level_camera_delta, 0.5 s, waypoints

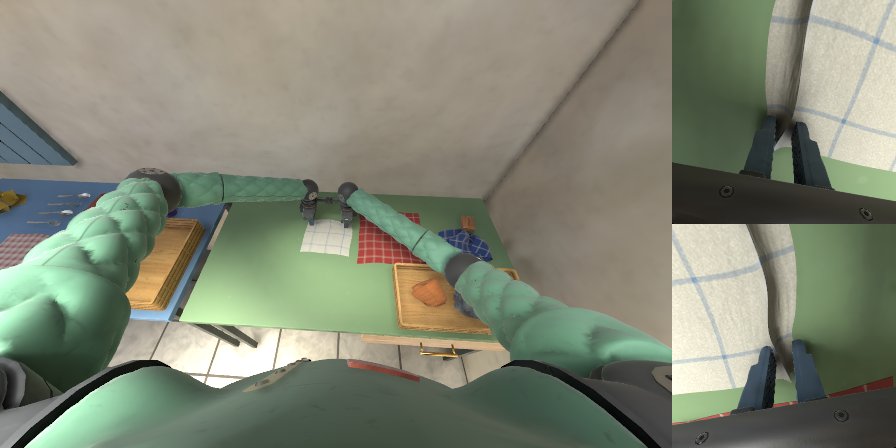R 51 855 657, 0 100 0, 11 0 99, 18. L -116 855 671, 0 100 0, -10 0 -99, 17. Base. Head 0 52. Camera 1668, 0 79 61, 100 0 0

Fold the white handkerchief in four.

R500504496499500500488 L500503495499500500489 B500499500
